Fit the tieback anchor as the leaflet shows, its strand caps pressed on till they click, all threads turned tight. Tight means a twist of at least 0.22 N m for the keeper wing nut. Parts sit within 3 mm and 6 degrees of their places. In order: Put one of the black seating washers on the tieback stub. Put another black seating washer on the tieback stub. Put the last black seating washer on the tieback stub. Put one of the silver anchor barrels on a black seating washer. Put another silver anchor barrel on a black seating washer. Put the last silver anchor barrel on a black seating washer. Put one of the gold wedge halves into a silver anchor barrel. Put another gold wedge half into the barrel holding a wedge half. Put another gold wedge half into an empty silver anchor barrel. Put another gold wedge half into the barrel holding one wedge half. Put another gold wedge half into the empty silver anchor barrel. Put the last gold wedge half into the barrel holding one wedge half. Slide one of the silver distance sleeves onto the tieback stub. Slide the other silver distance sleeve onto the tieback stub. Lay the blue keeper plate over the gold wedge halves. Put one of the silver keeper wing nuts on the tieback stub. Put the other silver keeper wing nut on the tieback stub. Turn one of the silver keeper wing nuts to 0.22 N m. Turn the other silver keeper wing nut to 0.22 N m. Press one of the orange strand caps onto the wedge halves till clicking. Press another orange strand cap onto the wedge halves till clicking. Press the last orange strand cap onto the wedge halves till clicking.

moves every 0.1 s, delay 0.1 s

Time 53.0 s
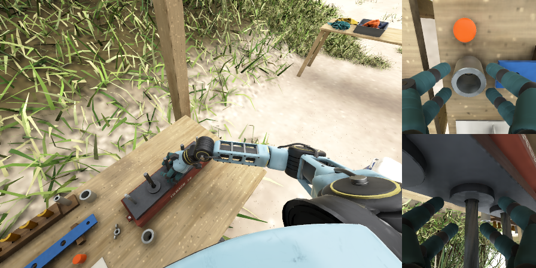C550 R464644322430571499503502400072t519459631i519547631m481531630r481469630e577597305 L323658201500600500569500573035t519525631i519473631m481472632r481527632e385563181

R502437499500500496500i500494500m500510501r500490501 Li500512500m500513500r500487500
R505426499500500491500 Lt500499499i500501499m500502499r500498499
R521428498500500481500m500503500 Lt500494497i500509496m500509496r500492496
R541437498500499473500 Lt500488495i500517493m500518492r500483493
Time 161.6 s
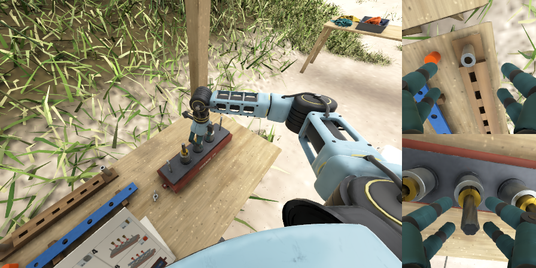C550 R500627350500600500556500583039t519473631i519527631m481527631r481474631e572564323 L330640259500600500448500585077t519547631i519454631m481453631r481546631e376554205

R502461499
R502472500
R501484500
hold
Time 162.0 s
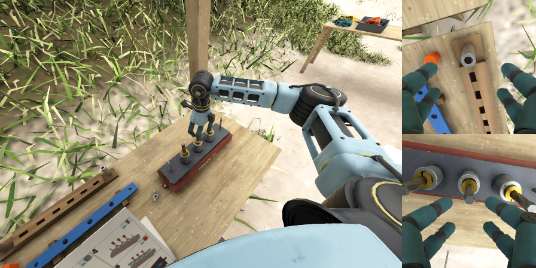C550 R500615350500600500556500583039t519473631i519527631m481527631r481473631e572560324 L330640259500600500448500585077t519547631i519454631m481453631r481546631e376554205

R501498499
hold
hold
hold
L502507499t500497500i500502500m500503500r500497500
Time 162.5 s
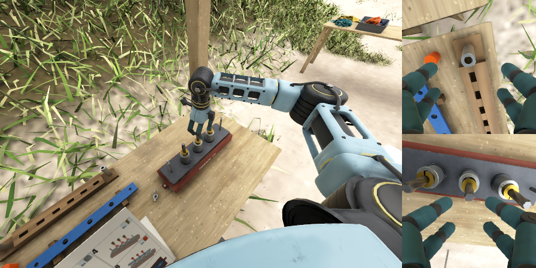C550 R500614350500600500556500583039t519473631i519527631m481527631r481473631e572559324 L330640259500600500448500585077t519547631i519454631m481453631r481546631e376554205

L503516499t500489500i500511500m500511500r500488500
L503523498t500489500
L502525499t500489500i500511500m500511500r500488500
L501521499t500488500i500511500m500512500r500488500
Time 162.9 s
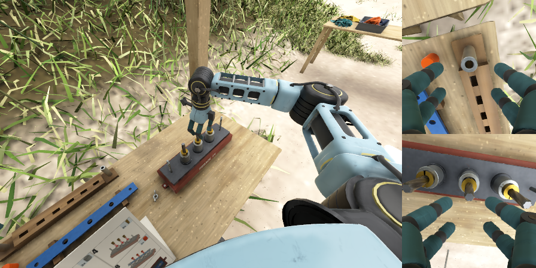C550 R500614350500600500556500583039t519473631i519527631m481527631r481473631e572559324 L330647259500600500448500585055t519535631i519464632m481463631r481535631e375556208

L501515500t500488500i500512500m500512500r500488500
L501508499t500488500i500512500m500512500r500488500
Lt500487500i500513500m500513500r500487500
Lt500487500i500514500m500513500r500487500
